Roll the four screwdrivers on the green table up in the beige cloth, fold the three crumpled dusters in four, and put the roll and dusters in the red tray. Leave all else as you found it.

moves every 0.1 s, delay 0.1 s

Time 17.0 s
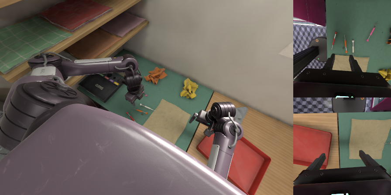C559 R575660298500600500413500549110e545622216 L484661337500600500556500583045e414576322 E535559

hold
hold
hold
hold
hold
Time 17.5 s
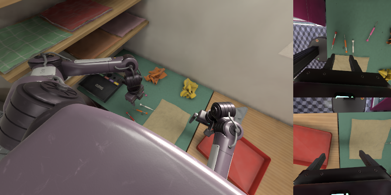C559 R575660298500600500413500549110e545622216 L484661337500600500556500583045e414576322 E535559

hold
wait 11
R500498502501499499500
R500495508503496498500
R500492515506493496500
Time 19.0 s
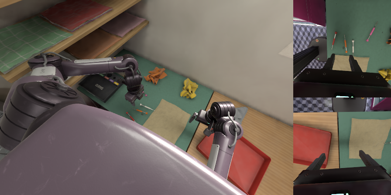C559 R575659299501600501412501548110e545622217 L484661337500600500556500583045e414576322 E535559

R498489523509489495500
R496484529511485493500
R493481534512482491500
R488479538514479490500
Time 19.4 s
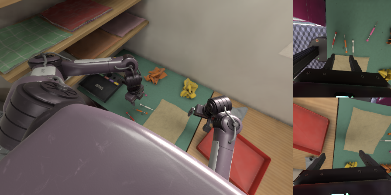C559 R573654311509598516405504530110e550621218 L484661337500600500556500583045e414576322 E535559

R481478539515476490500
R474478537515472489500
R468480534514468488500
R461485527513466488500
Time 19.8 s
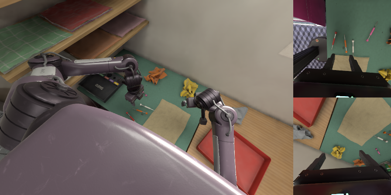C559 R564644329513590542402518493110e562620221 L484661337500600500556500583045e414576322 E535559

R456492518511464489500
R455500508509463490500e533486507
R456509498506464491500e536482509
R462517489503466492500e537478511
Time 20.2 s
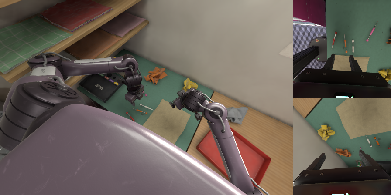C559 R544643335500581559424538448110e577615224 L484661337500600500556500583045e414576322 E535559

R472523481499469494500e537474512
R486527475495474495500e536470514
R501528473492481496500e534466515
R516527472490487497500e532464514
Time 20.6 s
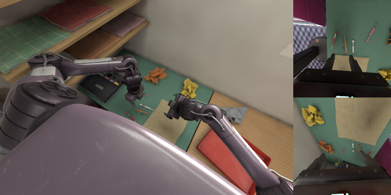C559 R534654327483584552457541420110e594604230 L484661337500600500556500583045e414576322 E535559

R528525473489493497500e529463512
R538522473487497497500e525462511
R546518472486500496500e521462509
R551514472486503496500e519464505
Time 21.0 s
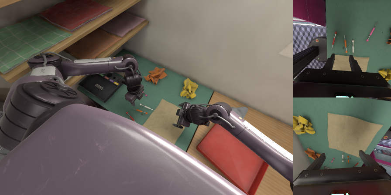C559 R548665315484592535467528410110e606587234 L484661337500600500556500583045e414576322 E535559

R552510472487506496500e516465504
R553505472488507496500e514467501
R551501473488508496500e511470500
R548499474489509496500e508473501
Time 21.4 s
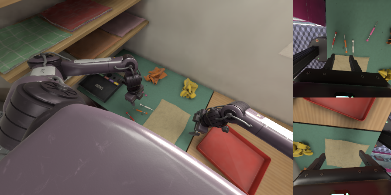C559 R571669304492598517460512409110e614572235 L484661337500600500556500583045e414576322 E535559

R543497477491509497500e507476499
R536495479493508497500e505480499
R530494482494507497500e503485500
R523495485495506498500e502488500
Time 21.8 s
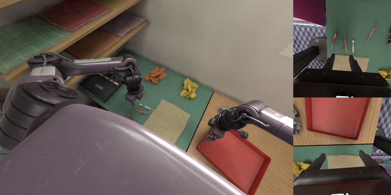C559 R589667294498600504448503414110e618561234 L483661337500600500556500583045e413576322 E535559

R515496490497504499500e501493500
R509498494498502499500e500497501
hold
R500499499500500500500
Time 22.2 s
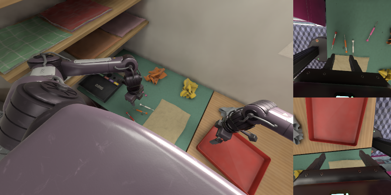C559 R596666291500600500444500417110e619557233 L483661337500600500556500583045e413576322 E535559

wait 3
R500500498
hold
R499500499
hold
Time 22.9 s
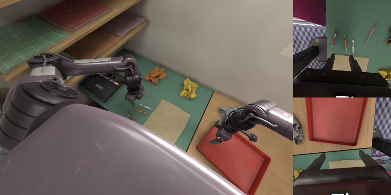C559 R595666291500600500444500417110e619557233 L484661337500600500556500583045e413576322 E535559

hold
hold
L500508500500499500491e504502502
L501517501500497500500e506503503
L502525503500496500500e508508502
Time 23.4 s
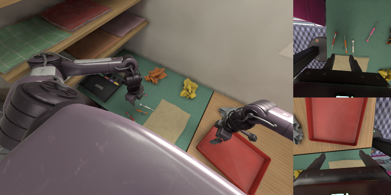C559 R595666291500600500444500417110e619557233 L483663337500600500555500583045e414576322 E535559

L503531504500495500500
L502534503501495500500
L502534503501495500500
L502534503500494500500
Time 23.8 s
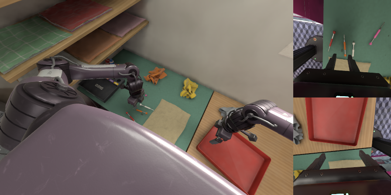C559 R595666291500600500444500417110e619557233 L485676339500600500549500587036e417581322 E535559

L503533504501494500500
L503534504501495500500
L502532504500495500500
L501523503500496499500
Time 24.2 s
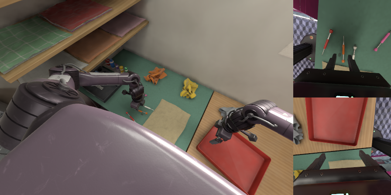C559 R595666291500600500444500417110e619557233 L486690341499600500543500590036e422588321 E535559

L501514501501498499500
L500506499501499500500
hold
hold
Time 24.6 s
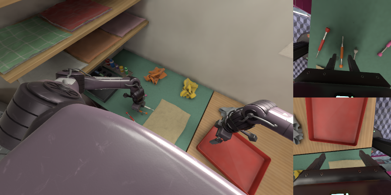C559 R595666291500600500444500417110e619557233 L486700342500600500538500593036e425592319 E535559

L500499499
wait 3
L500499500
hold
hold
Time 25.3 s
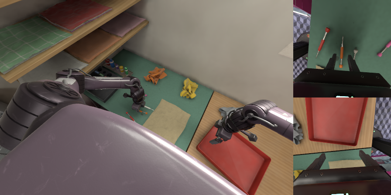C559 R595666291500600500444500417110e619557233 L486700343500600500538500593036e425592320 E535559

hold
L499504498
L499509498
L500514498500499500500
L500516499
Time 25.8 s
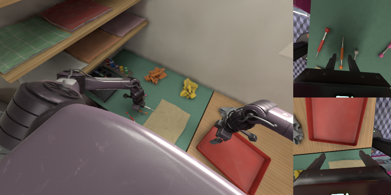C559 R595666291500600500444500417110e619557233 L486701343500600500538500593036e426593319 E535559

L499513499500499500500
L500508499
hold
hold
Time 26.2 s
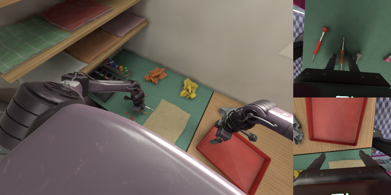C559 R595666291500600500444500417110e619557233 L486708342500600500537500593036e428595318 E535559

hold
L500499499500500500495
hold
L500499499
hold
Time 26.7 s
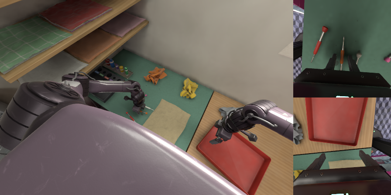C559 R595666291500600500444500417110e619557233 L486708343500600500537500593035e428595318 E535559

L500499499500500500495
hold
L500499499501500500495
hold
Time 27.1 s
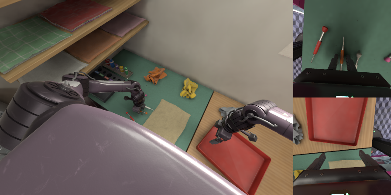C559 R595666291500600500444500417110e619557233 L486708343500600500537500593021e429595318 E535559

L499500498500500500495
hold
L500499499500500500495
hold
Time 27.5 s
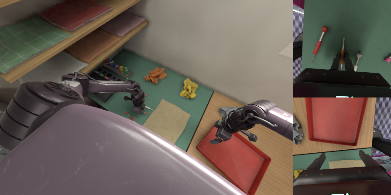C559 R595666291500600500444500417110e619557233 L486708342500600500537500593016e428595318 E535559

L500499499500500500497
hold
L500499499500500500497
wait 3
L501489499
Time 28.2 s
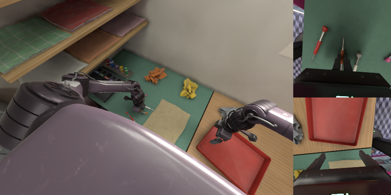C559 R595666291500600500444500417110e619557233 L486708342500600500537500593009e428595318 E535559

L505479499500501500500
L514474499500502500500
L524474497500504500500
L533480495500505500500
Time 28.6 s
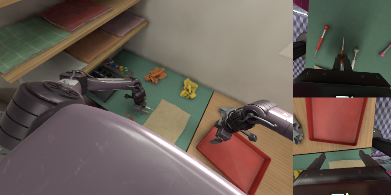C559 R595666291500600500444500417110e619557233 L489701342500600500538500593009e428593320 E535559

L539488495500504500500
L541492494500504500500
L541494493500504500500
L541496493500504500500
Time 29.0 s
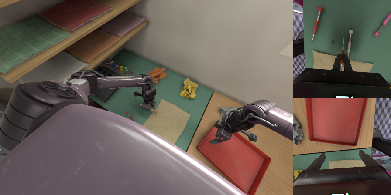C559 R595666291500600500444500417110e619557233 L505694341500600500544500590009e438596322 E535559

L541498493500504500500
L541500494501504500500
L540502494501504500500
L540505494500504500500
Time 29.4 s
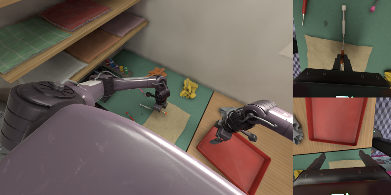C559 R595666291500600500444500417110e619557233 L524694338500600500550500587009e455599322 E535559

L539509495500504500500
L533517495500504500500
L525524495500503500500
R499499499 L514521497
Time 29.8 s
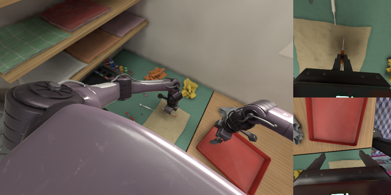C559 R595666291500600500444500417110e618557233 L541699336499600500555501583009e474600319 E535559

L503515499501501499500
L498507500
hold
hold
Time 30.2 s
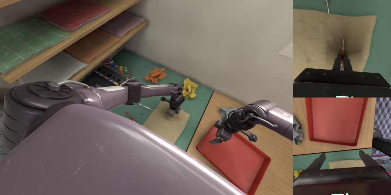C559 R595666291500600500444500417110e618557233 L545707336500600500557500582009e481600315 E535559

hold
L499499499
hold
L499499499500500500523
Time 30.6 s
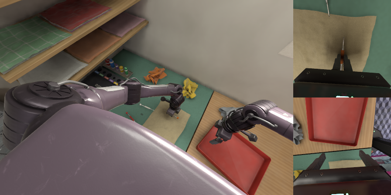C559 R595666291500600500444500417110e618557233 L545707336500600500557500582009e481600315 E535559

hold
hold
hold
hold
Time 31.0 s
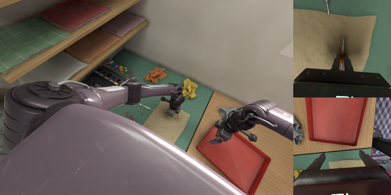C559 R595666291500600500444500417110e618557233 L545707336500600500557500582020e482600315 E535559

hold
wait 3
L498499499
L497499499
hold
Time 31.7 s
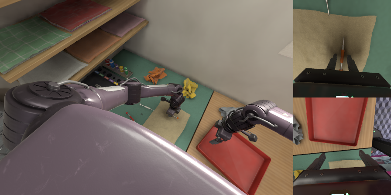C559 R595666291500600500444500417110e618557233 L545707336500600500557500582032e482600315 E535559

hold
hold
L497489499
L494479500500499500500
L485475504500498500500
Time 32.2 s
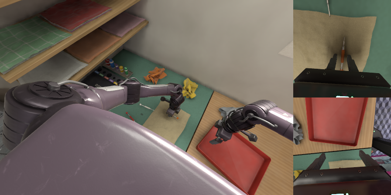C559 R595666291500600500444500417110e618557233 L544705336500600500557500582032e480600316 E535559

L475476507500497500500
L467482509500496500500
L463489510500496500500
L461494511500497500500
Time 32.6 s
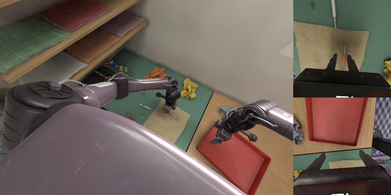C559 R595666291500600500444500417110e618557233 L535695339500600501553500585032e466599321 E535559

L461497511499497500500
L462500511499496500500
L462503511500496500500
L462507511500496500500
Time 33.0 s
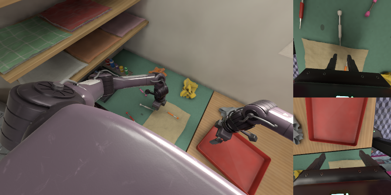C559 R595666291500600500444500417110e619557233 L518694344500600500548500588032e451598323 E535559

L465512511500496500500
L473521509500497500500
L482528506500498500500
L491524502
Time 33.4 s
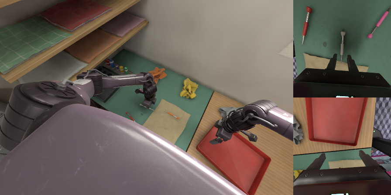C559 R595666291500600500444500417110e619557233 L503700349500600500543500590032e441597322 E535559

L497516500
L500507498
hold
hold
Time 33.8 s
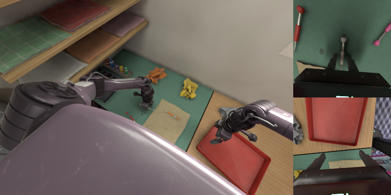C559 R595666291500600500444500417110e619557232 L501708350500600500542501591032e443599321 E535559

L499499499
L499499499500499500495
hold
hold
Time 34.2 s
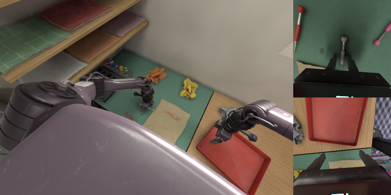C559 R595666291500600500444500417110e619557233 L501708349500600500542500591032e443599321 E535559

L500499499
L500499499501500500495
hold
L499500499500500500495
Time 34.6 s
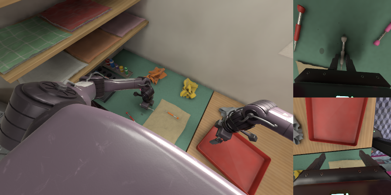C559 R595666291500600500444500417110e619557233 L501708350500600500542500591022e443599321 E535559

hold
L500499499500500500495
hold
L500499499500500500497
